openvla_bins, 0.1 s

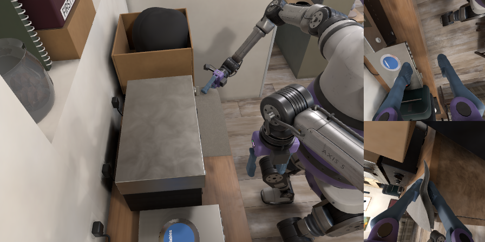R 109 -139 1244, -65 67 -34, 5 49 87, 3. L 203 113 626, 7 66 75, 100 -9 -1, 56. Camera 850, -6 -66 -75

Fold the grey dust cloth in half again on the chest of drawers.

128 126 117 143 127 128 0 128 128 128 128 128 128 143
